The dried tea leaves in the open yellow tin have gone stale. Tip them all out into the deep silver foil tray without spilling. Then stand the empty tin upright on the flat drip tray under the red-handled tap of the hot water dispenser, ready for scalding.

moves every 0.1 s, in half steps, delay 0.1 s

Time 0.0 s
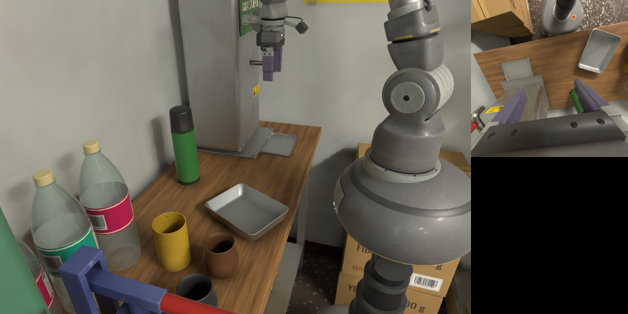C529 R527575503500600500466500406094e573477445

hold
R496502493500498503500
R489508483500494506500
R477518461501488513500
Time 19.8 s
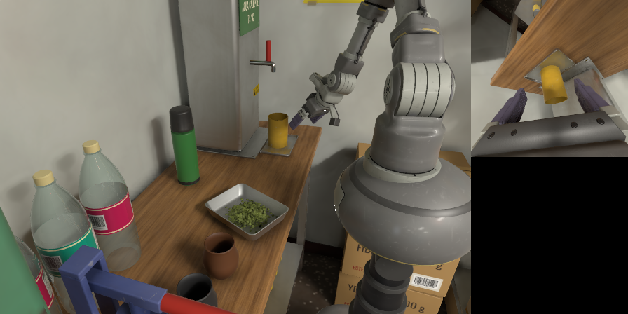C529 R557628531461579548418495443094e606502490

hold
hold
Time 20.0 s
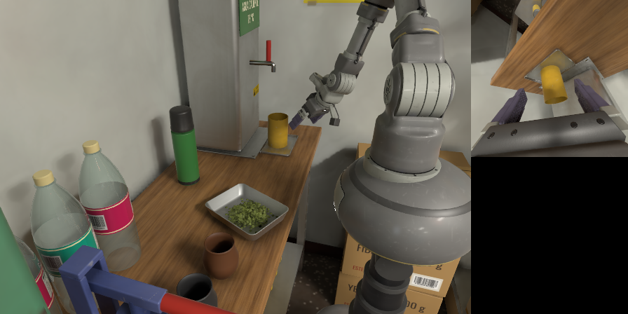C529 R557628531461579548418495443094e606502490

done
